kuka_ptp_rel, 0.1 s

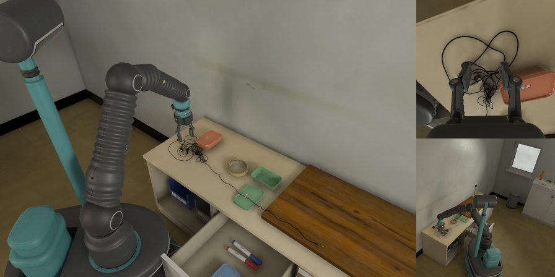R joints -65 30 98 0 51 124, 300 516 446, 0 0 -100, 86 52 0, 50. Torso joints 89. Camera 399 -596 1282, 0 79 -61, 100 -4 -4

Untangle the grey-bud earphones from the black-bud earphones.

PTP_REL {A1 -0.26, A2 -0.09, A3 0.29, A4 -0.01, A5 -0.24, A6 -2.85}
